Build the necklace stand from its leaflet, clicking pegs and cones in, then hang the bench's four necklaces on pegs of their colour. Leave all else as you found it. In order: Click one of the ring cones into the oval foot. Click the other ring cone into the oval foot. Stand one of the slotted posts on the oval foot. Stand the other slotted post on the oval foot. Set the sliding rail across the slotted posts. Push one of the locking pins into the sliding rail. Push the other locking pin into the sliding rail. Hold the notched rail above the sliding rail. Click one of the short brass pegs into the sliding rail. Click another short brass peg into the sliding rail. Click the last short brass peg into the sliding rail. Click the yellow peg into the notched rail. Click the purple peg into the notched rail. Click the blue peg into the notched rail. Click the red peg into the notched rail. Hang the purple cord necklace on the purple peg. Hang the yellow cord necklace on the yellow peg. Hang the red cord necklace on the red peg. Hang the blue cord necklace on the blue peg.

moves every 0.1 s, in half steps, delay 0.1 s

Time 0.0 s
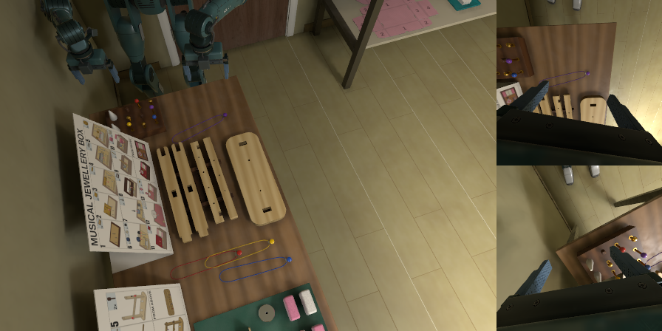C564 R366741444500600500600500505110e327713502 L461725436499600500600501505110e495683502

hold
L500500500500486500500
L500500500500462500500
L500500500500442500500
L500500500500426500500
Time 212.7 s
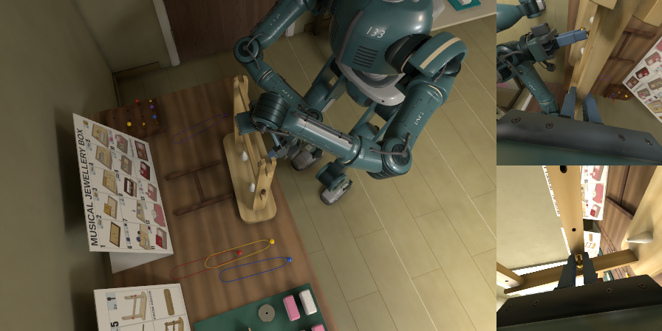C564 R505734358428509431501599511013e495714451 L499697372485590541404497472014e575679337

hold
hold
hold
hold
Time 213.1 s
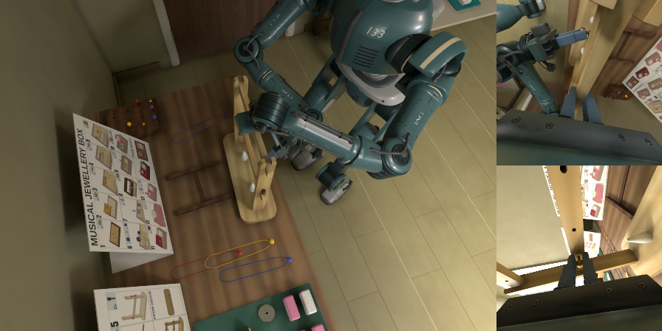C564 R505734358428509431501599511013e495714451 L499697372485590541404497472014e575679337

hold
hold
hold
hold
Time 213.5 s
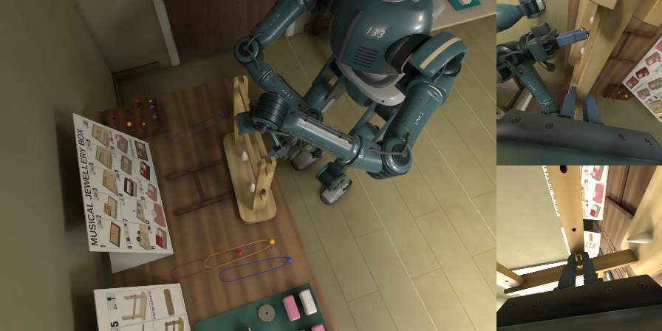C564 R505734358428509431501599511013e495714451 L499697372485590541404497472014e575679337

hold
hold
hold
hold
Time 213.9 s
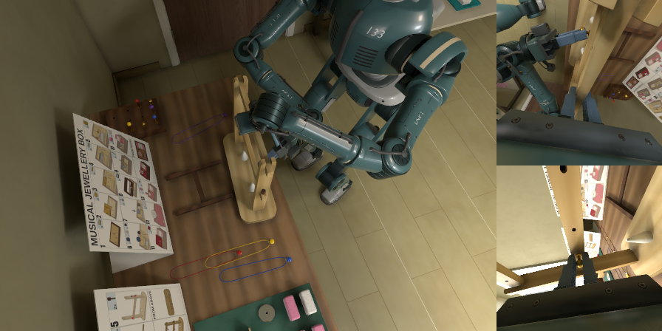C564 R505734358428509431501599511013e495714451 L499697372485590541404497472014e575679337

hold
hold
hold
hold
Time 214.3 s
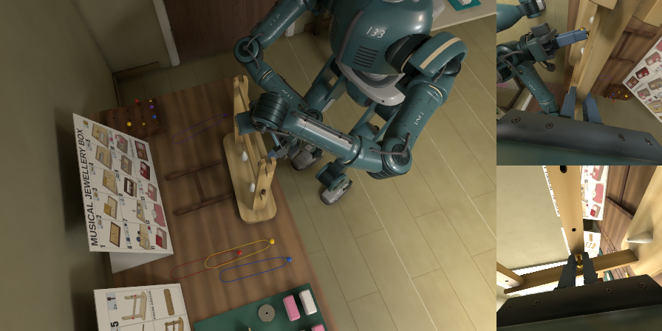C564 R505734358428509431501599511013e495714451 L499697372485590541404497472014e575679337

hold
hold
hold
hold
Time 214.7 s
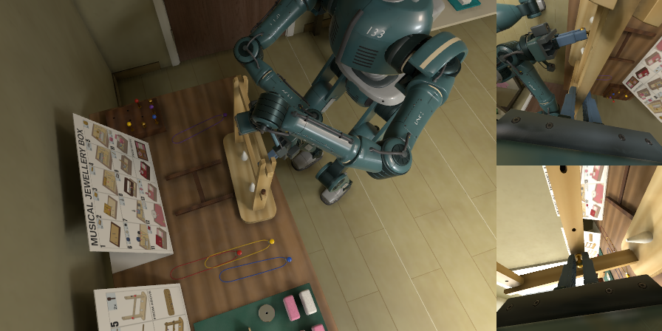C564 R505734358428509431501599511013e495714451 L499697372485590541404497472014e575679337

hold
R480498497 L501532497
R488498498 L499532496
R490498497 L498532494
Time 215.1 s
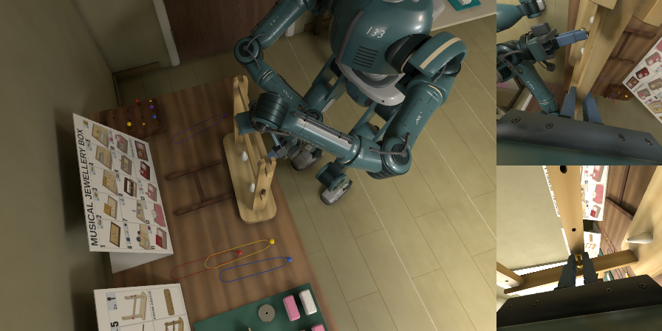C564 R505734358427508432501599511013e495714450 L499697372485590541404498471014e575679337

R492498497499504503513
hold
hold
L501532497
